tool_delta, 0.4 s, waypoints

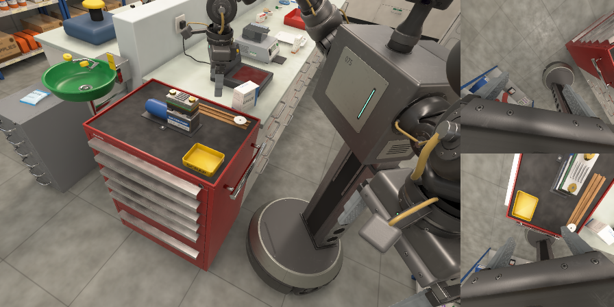R -1 397 670, 0 100 0, -14 0 99, 93. L 220 320 136, 0 100 0, -21 0 98, 110. Camera 1576, 7 72 69, 100 -10 0

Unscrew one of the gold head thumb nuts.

R522546509500500594500 L500500500
